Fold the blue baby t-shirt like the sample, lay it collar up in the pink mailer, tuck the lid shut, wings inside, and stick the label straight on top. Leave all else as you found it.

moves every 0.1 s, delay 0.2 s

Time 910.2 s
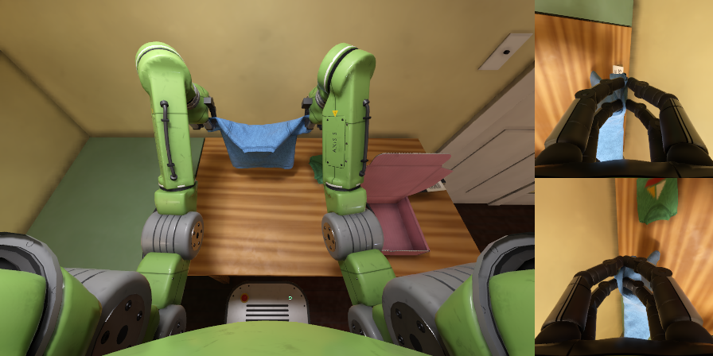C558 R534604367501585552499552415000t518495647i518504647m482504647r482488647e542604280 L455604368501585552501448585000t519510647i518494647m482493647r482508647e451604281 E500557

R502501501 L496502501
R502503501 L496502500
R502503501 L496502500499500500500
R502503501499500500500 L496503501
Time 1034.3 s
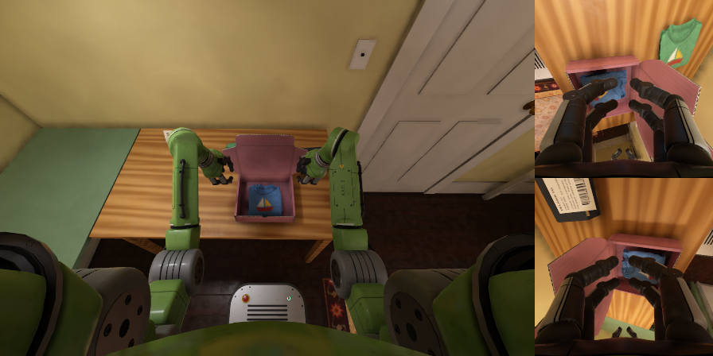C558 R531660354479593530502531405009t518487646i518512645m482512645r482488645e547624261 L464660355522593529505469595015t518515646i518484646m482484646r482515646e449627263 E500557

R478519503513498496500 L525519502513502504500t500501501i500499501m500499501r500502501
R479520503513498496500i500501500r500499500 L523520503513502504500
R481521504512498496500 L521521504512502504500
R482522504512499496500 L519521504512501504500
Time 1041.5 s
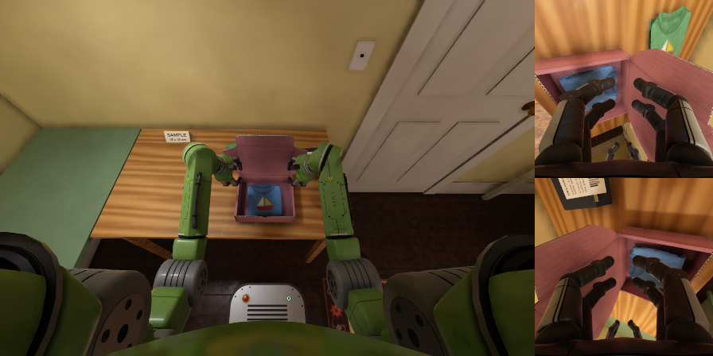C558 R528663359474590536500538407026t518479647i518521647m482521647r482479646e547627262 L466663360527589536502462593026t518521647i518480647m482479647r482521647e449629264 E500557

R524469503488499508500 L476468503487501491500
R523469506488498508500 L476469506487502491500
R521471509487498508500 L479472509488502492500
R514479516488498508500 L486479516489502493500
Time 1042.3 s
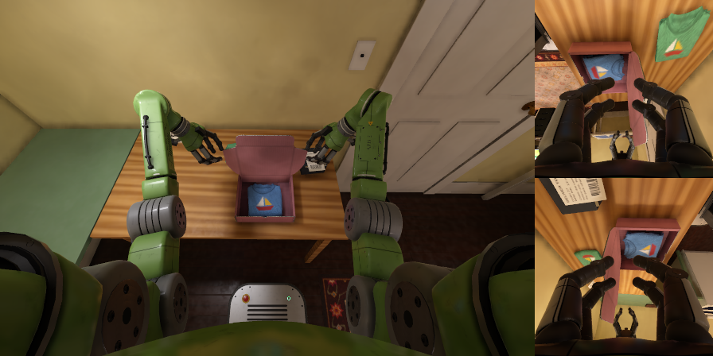C558 R541644370452588504499504400026t518479647i518521647m482521647r482479646e557606293 L452645371548588503502495600026t518521647i518479647m482479647r482521647e438605295 E500557

R496506507498500501500 L505505508499499499500
R497504497 L504504497
hold
hold
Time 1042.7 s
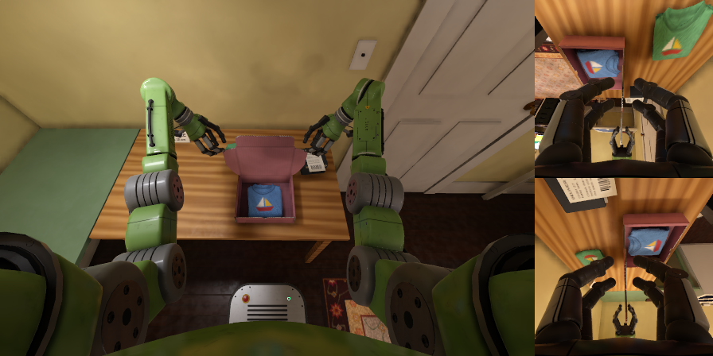C558 R540646375450587499499499400026t518479647i518521647m482521647r482479646e558602299 L454646376550586499501501600026t518521647i518479647m482479647r482521647e437601300 E500557

hold
hold
hold
L500500500
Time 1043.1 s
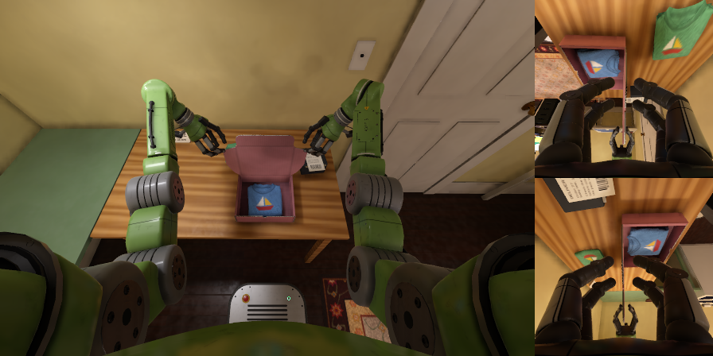C558 R540646376450587500499500400026t518479647i518521647m482521647r482479646e558603301 L454646377550586500501500600026t518521647i518479647m482479647r482521647e437602302 E500557

R500499498 L500499499
R500499498
hold
hold
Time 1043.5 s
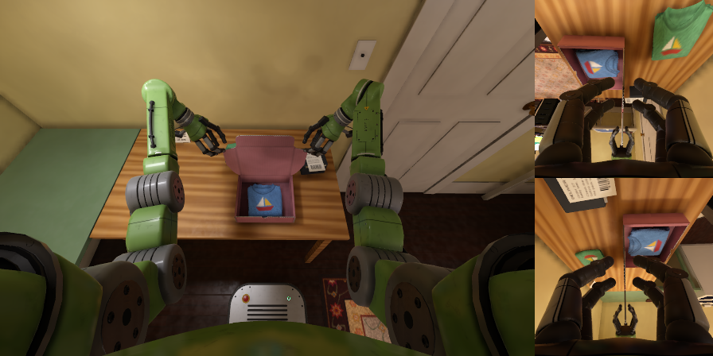C558 R540646376450587500499500400026t518479647i518521647m482521647r482479646e558603300 L454646377550586500501500600026t518521647i518479647m482479647r482521647e437601302 E500557

hold
R498502499 L502502499
R497505498 L504505498
R496508497500501500500 L507507497
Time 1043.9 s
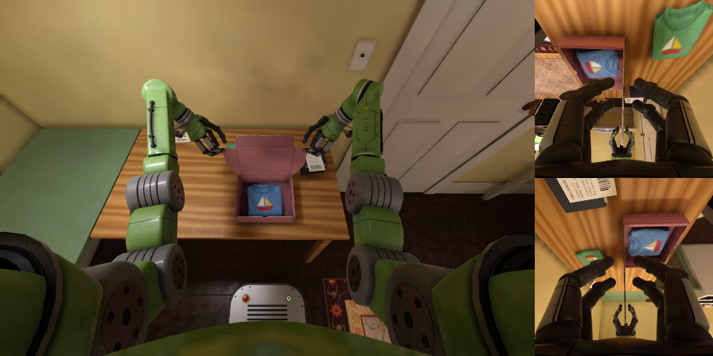C558 R540646376450587500499500400026t518479647i518521647m482521647r482479646e558603300 L454647377550586500501500600026t518521647i518479647m482479647r482521647e438602301 E500557

R495509497 L509509497
R494511498 L509510498
R493512498 L508511498
R493512499 L507511498499500500500
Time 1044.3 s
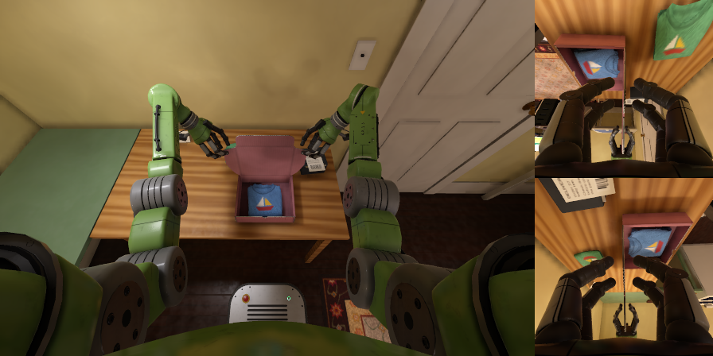C558 R537651376450587500498500400026t518479647i518521647m482521647r482479646e557606299 L458651377550587500501500600026t518521647i518479647m482479647r482521647e439605301 E500557

R494511499 L507512498
R495508499 L506509499
R496506498 L504506499
R498503498 L502503498
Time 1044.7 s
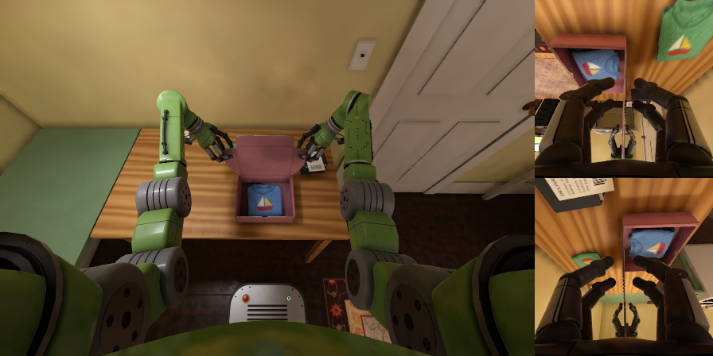C558 R535656376450587500498499400026t518479647i518521647m482521647r482479646e556608299 L461656376550587498501501600026t518521647i518479647m482479647r482521647e440607301 E500557

R499500498
hold
hold
hold
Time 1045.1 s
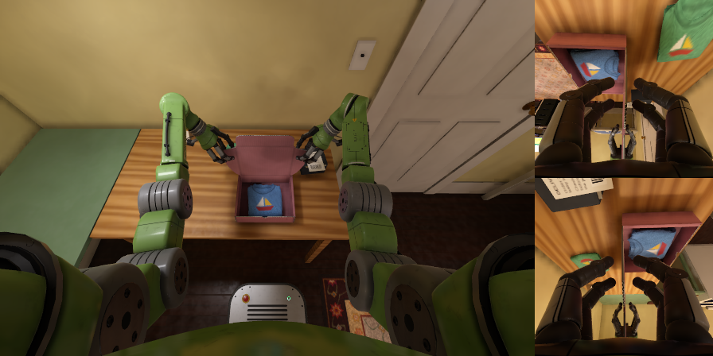C558 R534657376450587500498500400026t518479647i518521647m482521647r482479646e555609299 L461657376550587499501501600026t518521647i518479647m482479647r482521647e441608300 E500557

hold
L500498498
R501498497 L500497497
L500498497
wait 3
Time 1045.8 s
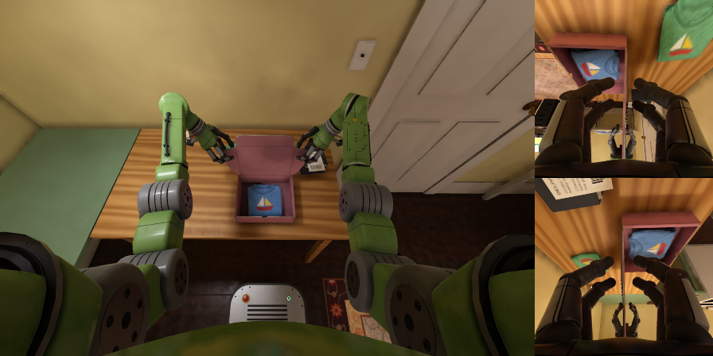C558 R535656375450587501498500400026t518479647i518521647m482521647r482479646e555609298 L461656376550587499501501600026t518521647i518479647m482479647r482521647e441608300 E500557

Rt500505500i500495500m500495500r500504500 Lt500495500i500505500m500506500r500495500
Rt500510500i500490500r500510500 Lt500494500r500490500
Rt500505500i500495500m500495500r500510500 Lt500494500i500505500m500506500r500493500
Rt500505500i500495500m500495500r500505500 Lt500494500i500506500m500506500r500495500
Rt500503500i500496500m500495500r500503500 Lt500495500i500506500m500506500r500496500
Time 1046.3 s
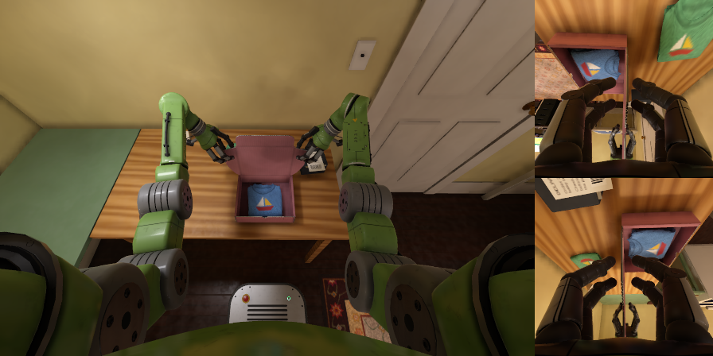C558 R534656375450587500498500400014t518485647i518515647m482517647r482484647e555609298 L461656376550587499501501600018t518517647i518483647m482483647r482516647e441607300 E500557

Rt500502499i500498499m500498499r500502499 Lt500497499i500504499m500505499r500496499
Rt500506498i500491497m500491497r500510497 Lt500492496i500511495m500512495r500487495
Rt500501500i500499500m500499500r500501500 Lt500499500i500501500m500501500r500499500
Rt500504499i500494498m500494498r500505498
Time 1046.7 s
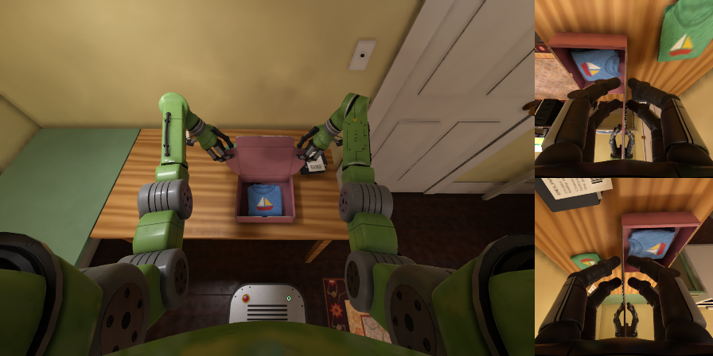C558 R534656375450587501498500400005t518489646i518510646m482512646r482490646e555609298 L461656376550587499501501600004t518510646i518490646m482491646r482509646e441608300 E500557

Rt500498501i500502501m500501501r500497501 Lm500497501
Lr500502501
Rr500497502 Lm500499500r500501500
Rr500498501
Rr500499500
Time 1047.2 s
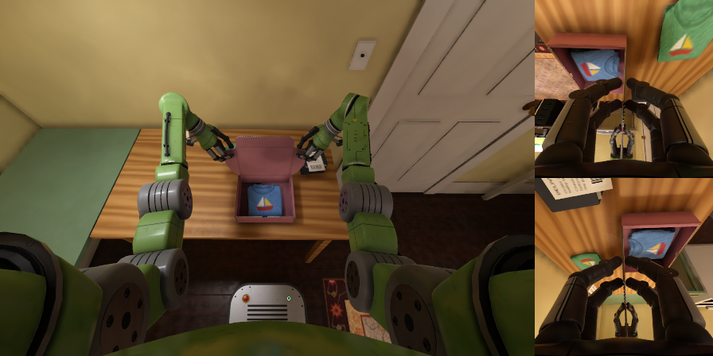C558 R534656375450587500498500400005t518489647i518510646m482510646r482489647e555609298 L461656376550587499501501600005t518511647i518490647m482489647r482511647e441608300 E500557

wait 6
R500499498501503501500 L500499498501497500500
R500499496501506501500 L500499496501494500500
R499499494500509500500 L500499494500491500500
R499498494500511500500e498516490 L500499494500489500500e501502495
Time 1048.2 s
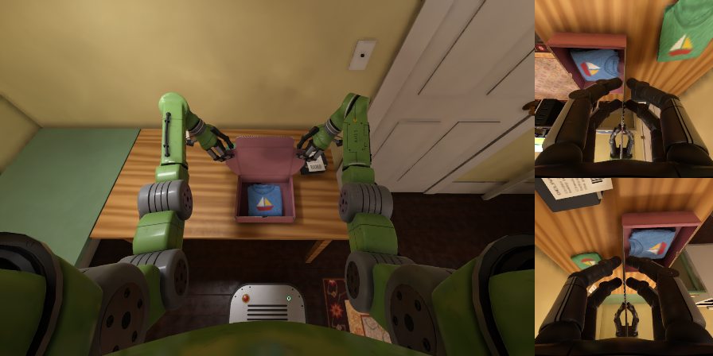C558 R534656375450586503494500400005t518489647i518510646m482510646r482489646e555611296 L461656375550587502497500600005t518511647i518490647m482489647r482511647e441609298 E500557

R499499494500512500500e499511495 L501499494500488500500e502510487
R499500494500513500500t500501500 L501499494500487500500m500501500
R499499495500513500500 L502499495500487500500t500499499
R499500495500513500500m500499500 L502499495500488500500t500498499
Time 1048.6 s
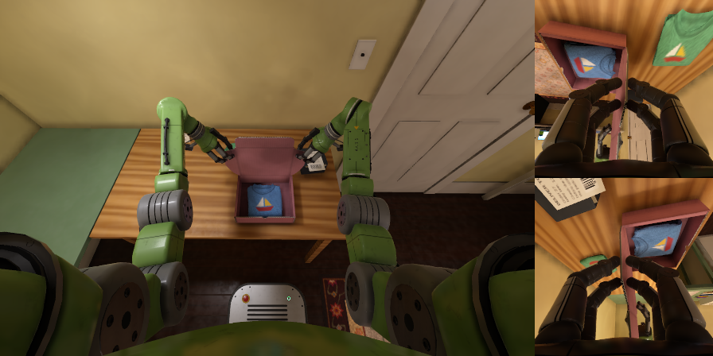C558 R534655374451587511479500402006t518488647i518510646m482511647r482489646e554616290 L461656374549587509481500598006t518512647i518490647m482489647r482511647e442612292 E500557

R498500495500513500500t500503499 L502500494500488500500m500502499
R498500494500513500500m500498500 L502500494500487500500t500497499
R498500494500512501500 L502499495500487500500t500496499
R497500495500512501500t500504498m500497499 L503499495500487500500t500496498m500503499
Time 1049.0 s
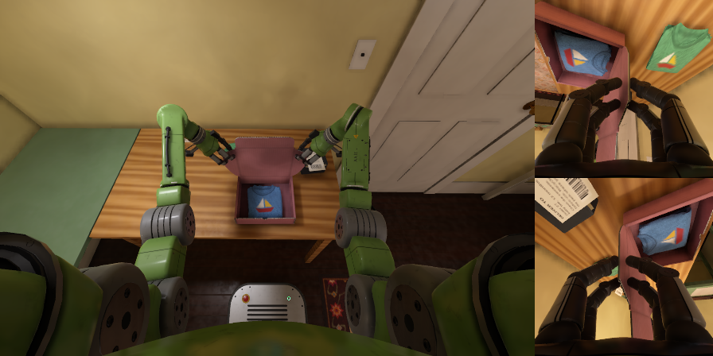C558 R534655372455587522458501409007t518487647i518510646m482512647r482489646e553621284 L462656372546587519461500592007t518513647i518490647m482488647r482511647e443616285 E500557

R497500495500513500500t500505498m500496499 L504500495500487499500t500495498
R497500495499513500500m500495499 L504500495500487499500t500494498m500504499
R496500495499513500500t500507497 L504499495500487500500t500493498m500505499
R496500495500513501500m500495498 L504500496500487500500m500505498
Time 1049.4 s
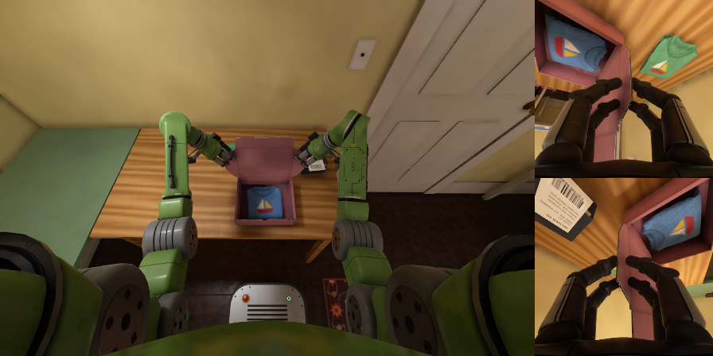C558 R533655371459587529443501418008t518486648i518510646m482513647r482489646e551626279 L462655371542587527446500584008t519514647i518490647m482487647r482511647e445619279 E500557

R496500496500513501500t500508497m500495498 L504500496500487500500t500492497m500506498
R496500496500512500500 L505500496500488500500t500492497
R496500496500510500500m500495498 L504500497500490499500t500492497
R497500497500508500500t500507497 L503500497500492499500t500492497
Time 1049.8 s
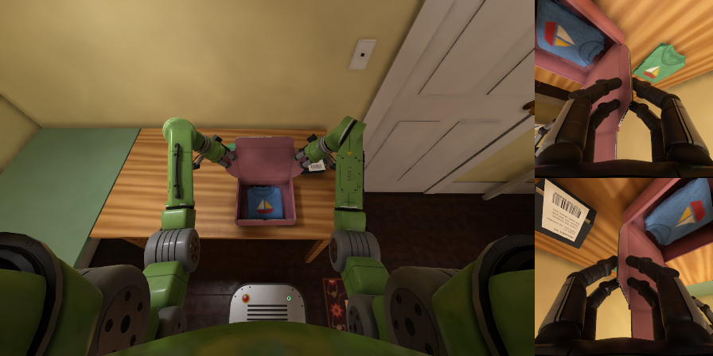C558 R532655370465586536429500430007t519488647i518510646m482511647r482489646e550628274 L463655370535587535431500572007t519513647i518490647m482488647r482511647e447621273 E500557

Rt500507497 Lt499492497m500505498
Lm500506498
Rt499507498 Lt499492497
Rm500495498
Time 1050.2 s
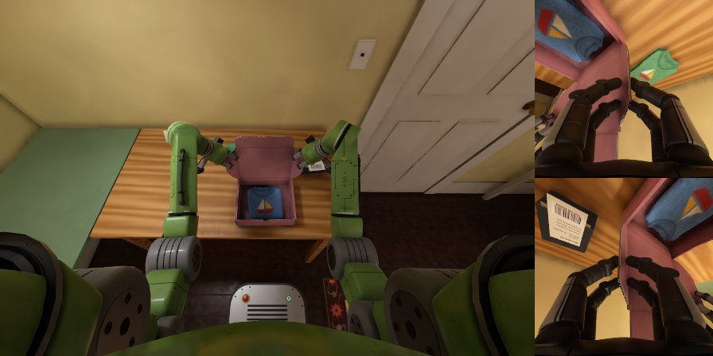C558 R532655369469587539423501437005t519489646i518510646m482511647r482489646e549629273 L464656370533587538424500565005t518511647i518490647m482489647r482511647e447621271 E500557

R499499499 Lt500493497
L501499499
hold
hold
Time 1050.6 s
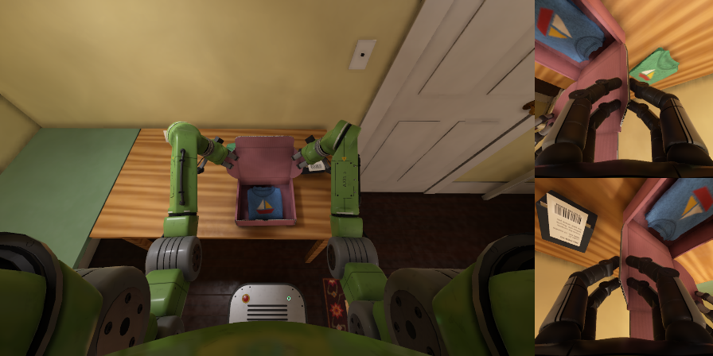C558 R531655369469587539423501437004t518490647i518510646m482511647r482489646e549629273 L464656370533587538424500565004t518510647i518490647m482489647r482511647e447621271 E500557

R498500498500503501500t500505498 L502499499500497500500t500494497
R497500498500506501500 L503499498500494500500
R497499497500509500500 L504499497500491500500
R496499496500512500500 L504500496500488500500
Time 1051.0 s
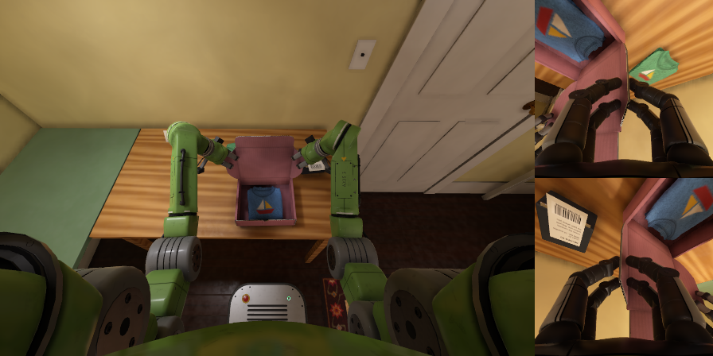C558 R531655369470586541420500440004t518490647i518510646m482510646r482489646e548630271 L464656369531587539422500562004t518510646i518490647m482490647r482511647e448622270 E500557

R495500497500513500500 L505499496500487500500t500495498
R495500497500513501500 L505499497500487499500
R495500497500513501500t501504498m500496499 L505500498500487499500
R495500497500513500500 L505500498500487500500
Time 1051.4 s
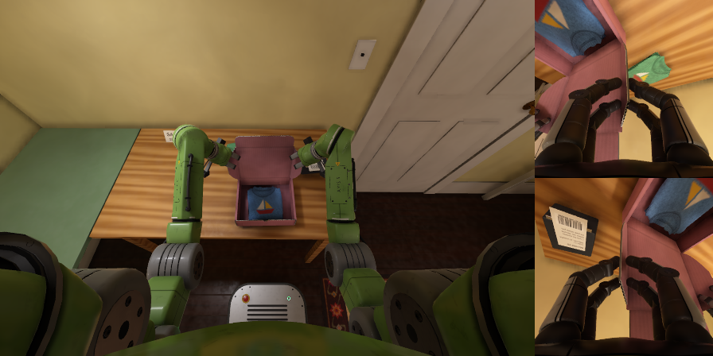C558 R530655368477586545411500454004t518490646i518510646m482510646r482489646e547631269 L465655369524587544413500549004t518510646i518490647m482490646r482511647e449622267 E500557

R495500498499513500500 L506499497500487500500
R495500498500513500500 L506499498500487500500
R495500498500513500500 L505500498500487500500t500496499
R495500498500513500500 L505500498500487500500m500503499
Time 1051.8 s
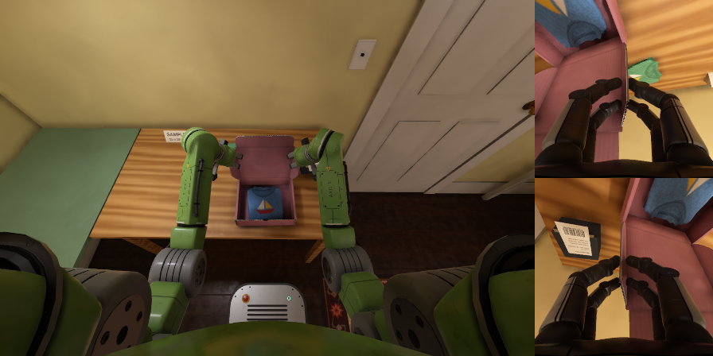C558 R529655368486587548404500472004t519490646i518510646m482509646r482489646e545632267 L467655368515587547405500531004t518510646i518490647m482491646r482511647e451623264 E500557

R495500499500513500500t499503499m500498499 L506499498500487499500
R495500499500513500500 L506500499500487499500
R494499500500513500500 L506500499500487500500m500502499
R494499500500513500500m500499500 L506500500500487500500t500496498
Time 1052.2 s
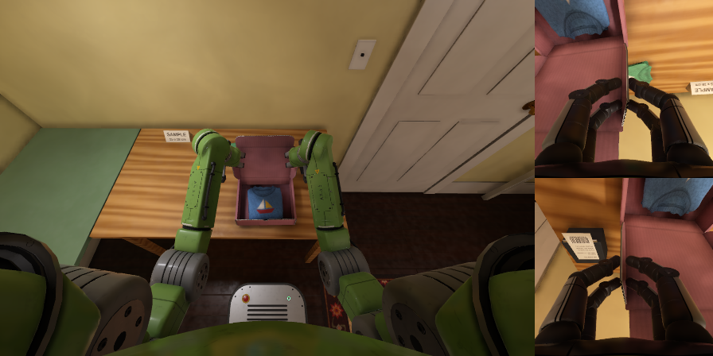C558 R527655367497586550400500494004t518490646i518510646m482509646r482489646e543632267 L469656368505587550400500510005t519510647i518490647m482491646r482511647e453623264 E500557

R495500500500513501500t500503499 L506500500500487500500m500501499
R495500499500513501500 L505500500500487500500
R495500499500513500500 L505500499500487500500
R495500500500512500500m500500499 L506499499500487500500t500497499m500500501
